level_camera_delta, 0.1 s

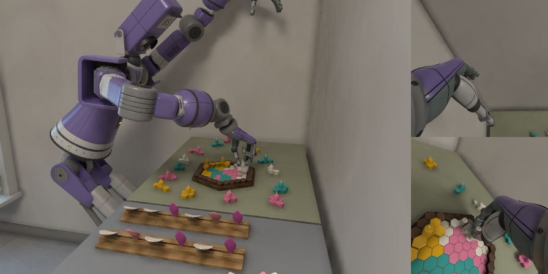R 137 392 1068, 2 100 0, 96 -2 27, 8, tips 15 34 124, 24 57 125, 6 58 125, -10 42 61. L 248 -149 1391, 20 95 -23, -97 17 -14, 96, tips 15 12 123, 21 -106 124, 4 -106 125, -13 -107 122. Base. Camera 1251, 0 27 96, 100 -1 0

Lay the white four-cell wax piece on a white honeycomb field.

R500505500500500500492t500504499i499497499m500498499r500500500 L500500500
